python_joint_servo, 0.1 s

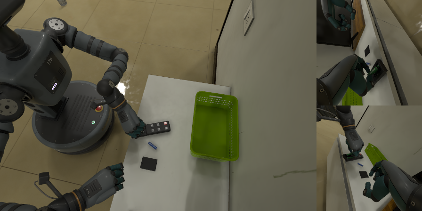R joints 41 82 -30 94 125 -60 -49, 451 -300 91, 22 26 -94, 60 72 34, 10, tips 18 29 106, 18 65 108, 6 43 74, -10 40 66, -21 39 60. L joints 64 6 -65 100 30 -81 -2, 481 -101 34, 52 20 -83, -36 93 0, 0, tips 18 -35 107, 19 -56 108, 7 -44 66, -10 -42 59, -22 -41 53. Torso joints 185. Camera 614 -332 714, -11 45 -88, 98 20 -2
right.servo_j([0.717, 1.432, -0.523, 1.647, 2.174, -1.045, -0.858])
right.gripper.move(0.010)
right.move_thumb(0.018, 0.029, 0.106)
right.move_index(0.018, 0.065, 0.108)
right.move_middle(0.006, 0.043, 0.074)
right.move_ring(-0.010, 0.040, 0.066)
right.move_little(-0.021, 0.039, 0.060)
left.servo_j([1.121, 0.103, -1.126, 1.754, 0.528, -1.418, -0.044])
left.gripper.move(0.000)
left.move_thumb(0.018, -0.035, 0.107)
left.move_index(0.019, -0.056, 0.108)
left.move_middle(0.007, -0.044, 0.066)
left.move_ring(-0.010, -0.042, 0.059)
left.move_little(-0.022, -0.041, 0.053)
torso.move(0.185)

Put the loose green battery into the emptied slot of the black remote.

left.servo_j([1.117, 0.107, -1.128, 1.753, 0.527, -1.412, -0.046])
left.move_thumb(0.018, -0.038, 0.105)
left.move_index(0.019, -0.052, 0.107)
